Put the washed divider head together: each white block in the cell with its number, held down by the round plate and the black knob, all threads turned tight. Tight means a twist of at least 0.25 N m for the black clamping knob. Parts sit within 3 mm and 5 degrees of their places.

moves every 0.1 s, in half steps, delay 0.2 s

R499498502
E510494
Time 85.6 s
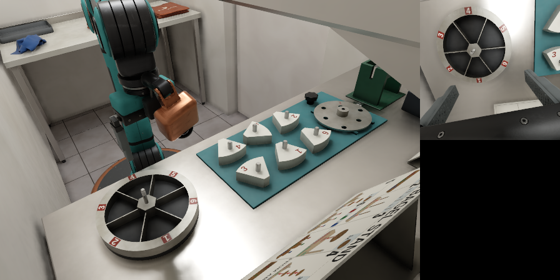C538 R465589364500600500577500564110

E534479
E568459
E601438
E624424
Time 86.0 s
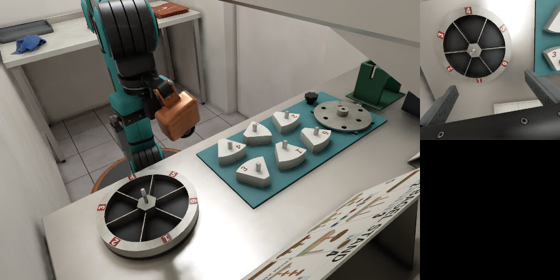C538 R465589364500600500577500564110

E632419
E623425
E597441
E561463
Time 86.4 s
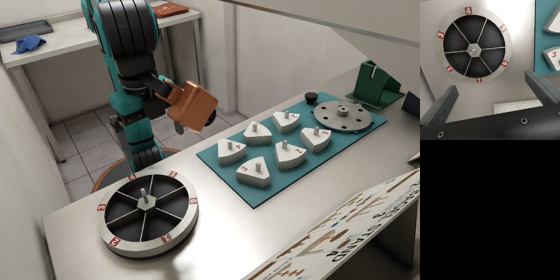C538 R465589364500600500577500564110

hold
hold
hold
hold
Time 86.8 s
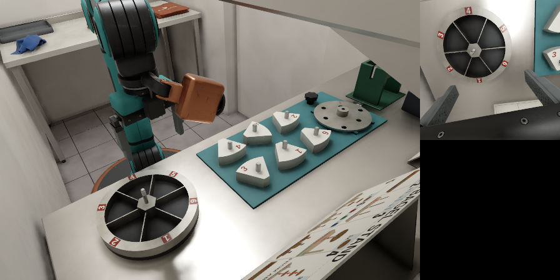C538 R465589364500600500577500564110

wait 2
E499500
E487502
E465504
E436508
E406512
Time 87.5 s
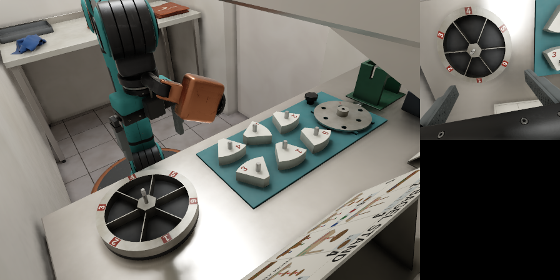C538 R465589364500600500577500564110

E378515
E355518
E339520
E330521
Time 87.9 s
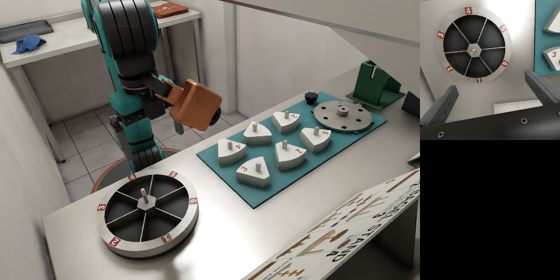C538 R465589364500600500577500564110

E329521
E335520
E348519
E369516
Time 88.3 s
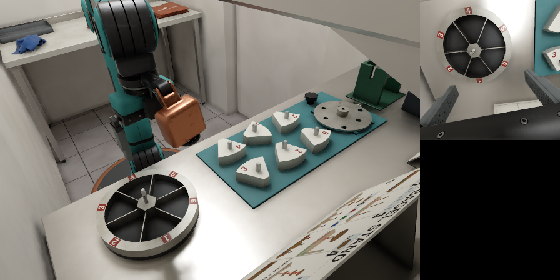C538 R465589364500600500577500564110

E395513
E426509
hold
hold
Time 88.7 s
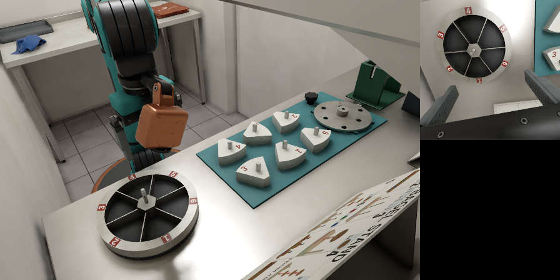C538 R465589364500600500577500564110

hold
hold
hold
hold
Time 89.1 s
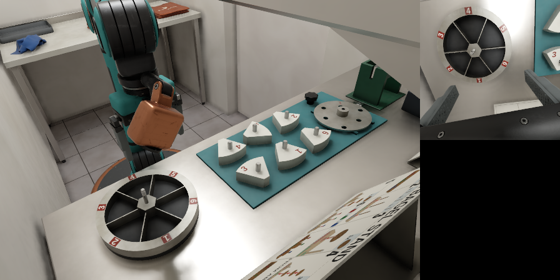C538 R465589364500600500577500564110

hold
E504503
E523516
E554538
E588561
E613577
E619582
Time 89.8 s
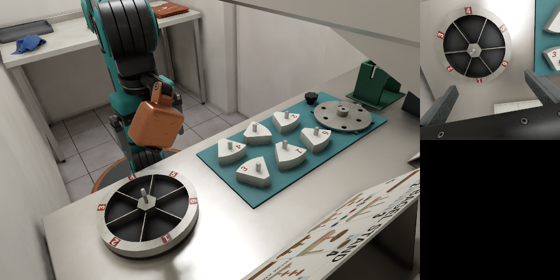C538 R465589364500600500577500564110

E606573
E575552
hold
hold
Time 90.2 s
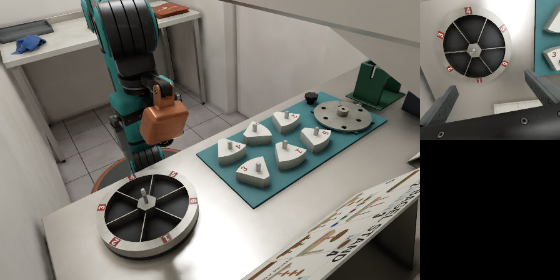C538 R465589364500600500577500564110

hold
hold
hold
hold
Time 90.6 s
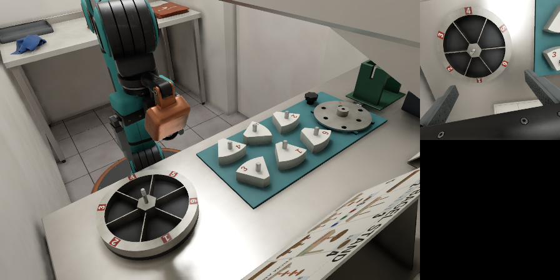C538 R465589364500600500577500564110

R502498504498500499460
R515504513495502496460
R534512525492502494460
R562524544486504489460
R587536558481506485464
R605542570477510481500
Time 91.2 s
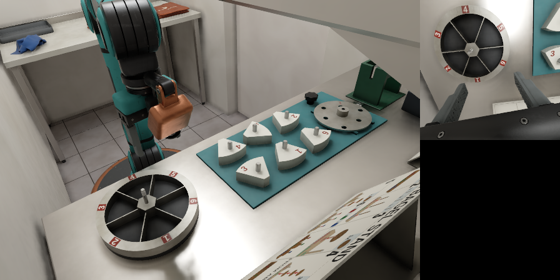C538 R467590366502600498577500564070

R614546578473510479500
R619548582472510478500
R622550584470510477500
R622550584469510478500
